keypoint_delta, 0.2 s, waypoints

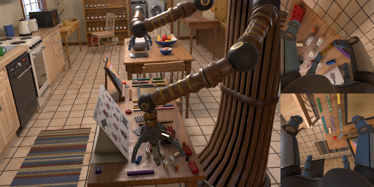R -18 523 2236, 0 100 0, -83 0 -56, 195, tips 0 -110 179, 109 0 179, 0 109 179, -109 0 179. L 50 762 1029, 14 99 -1, -4 0 -100, 57, tips 0 38 178, 116 0 177, 0 -39 178, -115 0 177. Base. Camera 1598, -2 39 92, 100 4 0

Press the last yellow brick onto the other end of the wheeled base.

R500500500t500500500i500500500m500500500r500500500 L499497500504500516501499487t500482492i500500500m500527487r500500500 B500500500
